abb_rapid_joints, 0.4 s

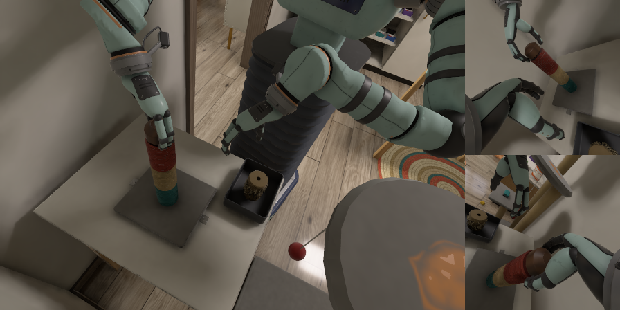R joints 66 31 -50 66 106 -76 -15, 573 -58 305, 1 -2 -100, 29 96 -2, 56, tips 13 5 105, 18 74 105, 3 74 105. L joints 45 38 -51 115 60 -93 75, 448 67 272, 0 0 -100, -92 40 0, 72, tips 13 4 104, 18 -81 105, 3 -81 105. Torso joints 340. Base. Camera 766 217 672, -54 -28 -79, -62 77 15
T_ROB_R: MoveAbsJ [65.9,30.9,-50.4,65.7,106.2,-75.5,-15.5], vmax, fine, tool0;
T_ROB_R: g_MoveTo 55.8;
T_ROB_R: Set_thumb [12.6,5.3,104.6];
T_ROB_R: Set_index [17.8,73.6,105.4];
T_ROB_R: Set_middle [3.1,73.7,105.5];
T_ROB_L: MoveAbsJ [45.2,37.9,-50.9,114.8,59.8,-93.0,75.0], vmax, fine, tool0;
T_ROB_L: g_MoveTo 72.4;
T_ROB_L: Set_thumb [12.7,3.6,104.5];
T_ROB_L: Set_index [18.0,-81.5,105.2];
T_ROB_L: Set_middle [3.1,-81.4,105.5];
Set_torso [339.6];
Set_base [0.0,0.0,0.0];

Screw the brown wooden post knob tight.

T_ROB_R: MoveAbsJ [74.0,19.3,-45.5,36.0,126.6,-100.0,-49.6], vmax, fine, tool0;
T_ROB_R: g_MoveTo 55.9;
T_ROB_R: Set_thumb [12.6,5.5,104.5];
T_ROB_R: Set_index [17.8,73.4,105.4];
T_ROB_R: Set_middle [3.1,73.5,105.4];
T_ROB_L: MoveAbsJ [45.2,37.9,-51.0,114.9,59.8,-93.3,75.2], vmax, fine, tool0;
T_ROB_L: g_MoveTo 72.5;
T_ROB_L: Set_thumb [13.1,3.6,104.5];
T_ROB_L: Set_index [18.0,-81.6,105.2];
T_ROB_L: Set_middle [3.1,-81.6,105.5];
Set_base [0.1,-0.1,0.0];
